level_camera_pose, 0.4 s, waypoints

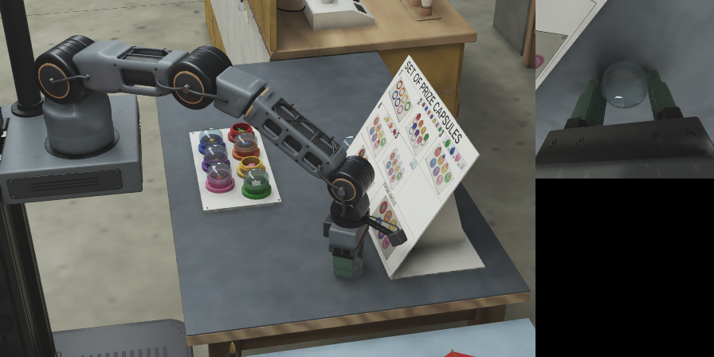R 133 1071 1346, 0 100 0, -36 0 -93, 54. Base. Camera 1084, -1 55 84, 100 2 0
R533768586500600500464500407054 B500500500

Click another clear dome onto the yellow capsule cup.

R531755590501600500464500407052
